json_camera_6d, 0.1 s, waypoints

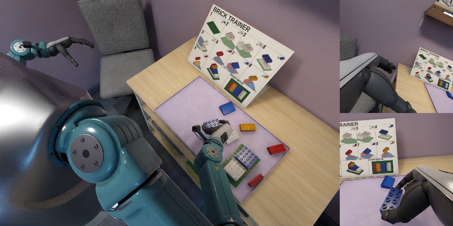R 175 46 702, -17 -25 95, 95 -29 10, 38, tips 15 10 125, 14 82 125, 6 45 63. L -381 -260 759, 87 46 16, -39 85 -34, 96, tips 15 12 123, 21 -106 124, 4 -106 125. Base. Camera 748, -5 -47 -88
{"right": {"position": [0.175, 0.046, 0.702], "rotation": [-0.253, -0.925, -0.285, 0.952, -0.290, 0.097], "gripper": 0.038, "thumb": [0.015, 0.010, 0.125], "index": [0.014, 0.082, 0.125], "middle": [0.006, 0.045, 0.063]}, "left": {"position": [-0.381, -0.260, 0.759], "rotation": [0.300, -0.237, -0.924, -0.387, 0.855, -0.345], "gripper": 0.096, "thumb": [0.015, 0.012, 0.123], "index": [0.021, -0.106, 0.124], "middle": [0.004, -0.106, 0.125]}, "base": [0.000, 0.000, 0.000]}

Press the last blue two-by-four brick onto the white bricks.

{"right": {"position": [0.183, 0.064, 0.694], "rotation": [-0.143, -0.950, -0.278, 0.988, -0.156, 0.024], "gripper": 0.023, "thumb": [0.017, 0.041, 0.119], "index": [0.018, 0.050, 0.118], "middle": [0.006, 0.044, 0.063]}, "left": {"position": [-0.381, -0.260, 0.759], "rotation": [0.300, -0.236, -0.924, -0.387, 0.855, -0.344], "gripper": 0.096, "thumb": [0.015, 0.012, 0.123], "index": [0.021, -0.106, 0.124], "middle": [0.004, -0.106, 0.125]}, "base": [0.000, 0.000, 0.000]}
